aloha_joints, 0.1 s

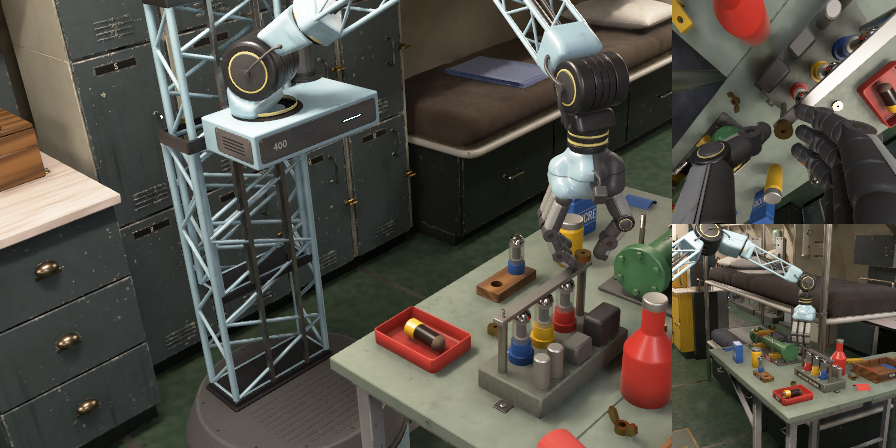R joints -29 56 -47 79 42 64 113, 852 42 169, 0 1 -100, -73 -68 0, 32, tips 0 -30 176, 30 22 177, 0 26 178, -30 22 177. Torso joints 574. Camera 1500 -961 826, -70 55 -45, 65 76 -9
[-0.513, 0.969, -0.812, 1.374, 0.738, 1.111, 1.981, 0.21, 0.000, -0.030, 0.176, 0.030, 0.022, 0.177, 0.000, 0.026, 0.178, -0.030, 0.022, 0.177, 0.574]

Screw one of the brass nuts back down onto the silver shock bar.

[-0.470, 0.936, -0.727, 1.373, 0.661, 1.076, 1.606, 0.21, 0.000, -0.029, 0.176, 0.030, 0.025, 0.178, 0.000, 0.026, 0.178, -0.030, 0.025, 0.178, 0.574]
